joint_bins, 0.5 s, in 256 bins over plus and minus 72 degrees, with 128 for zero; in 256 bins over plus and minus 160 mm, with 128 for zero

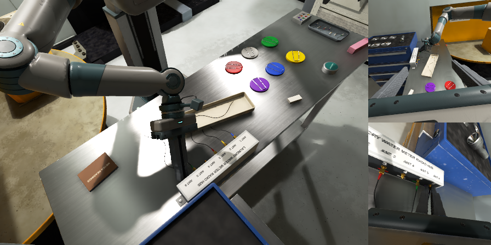R joints 91 47 -114 108 -146 82 69, 719 -392 35, 61 -46 -65, -8 -85 53, 7. L joints 59 31 -18 85 -70 96 -42, 646 164 292, -6 -92 -38, -100 4 5, 128. Torso joints 674. Camera 901 -471 600, -46 30 -84, 67 74 -10

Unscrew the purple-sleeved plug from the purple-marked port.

127 122 124 126 124 139 125 1 128 128 128 129 128 128 128 255 128
